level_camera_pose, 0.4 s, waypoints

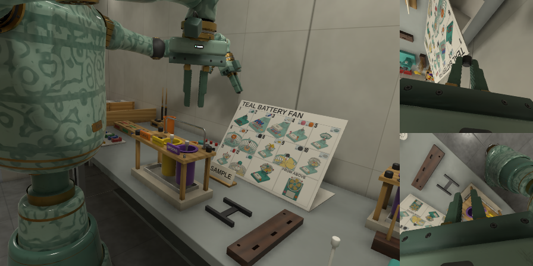R -7 73 520, 0 100 0, -99 0 -13, 18. L 171 87 1063, 45 85 -27, 52 -1 85, 17. Base. Camera 395, 2 26 96, 100 -7 0
R498518380500600500401500487018 L543522516545585473552499585017 B500500500

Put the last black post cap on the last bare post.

L528521481538585462572499570000
